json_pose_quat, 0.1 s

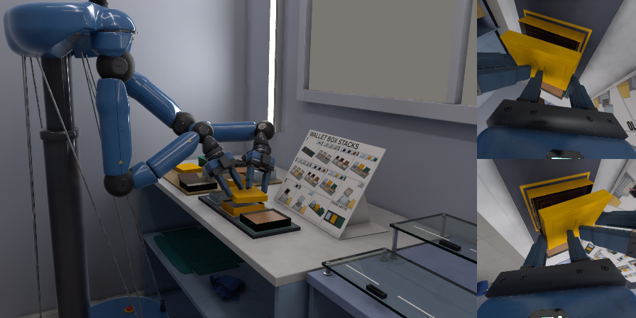R 449 -236 91, 42 -34 -84, 89 33 31, 41. L 533 -217 86, -28 -51 -81, 92 10 -38, 52. Base. Camera 95 -1646 513, 25 95 -21, 97 -25 1
{"right": {"position": [0.449, -0.236, 0.091], "rotation": [0.285, 0.577, 0.766, -0.010], "gripper": 0.041}, "left": {"position": [0.533, -0.217, 0.086], "rotation": [0.055, 0.599, 0.741, -0.300], "gripper": 0.052}, "base": [0.000, 0.000, 0.000]}

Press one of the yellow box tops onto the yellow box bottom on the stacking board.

{"right": {"position": [0.452, -0.235, 0.090], "rotation": [0.286, 0.576, 0.766, -0.005], "gripper": 0.039}, "left": {"position": [0.529, -0.218, 0.084], "rotation": [0.047, 0.596, 0.741, -0.305], "gripper": 0.051}}
